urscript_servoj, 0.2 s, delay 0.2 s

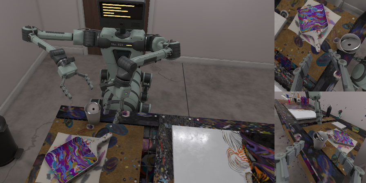R joints 121 72 -109 123 -87 31 12, 580 -139 119, 64 63 -44, 70 -72 0, 105. L joints 115 15 -100 53 -67 82 -6, 719 32 127, 24 -24 -94, -71 -71 0, 60. Torso joints 241. Camera 1423 163 873, -76 -3 -65, -8 100 5
servoj([2.1051, 1.2491, -1.8941, 2.1480, -1.5229, 0.5340, 0.2151]) # right
rq_move(25) # right
servoj([2.0069, 0.2539, -1.7446, 0.9318, -1.1610, 1.4297, -0.1045]) # left
rq_move(123) # left
set_torso([0.241])

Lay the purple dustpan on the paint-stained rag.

servoj([2.1145, 1.2580, -1.8851, 2.1480, -1.4943, 0.5519, 0.1941]) # right
servoj([2.0532, 0.2989, -1.7421, 0.9994, -1.1389, 1.4583, -0.0764]) # left
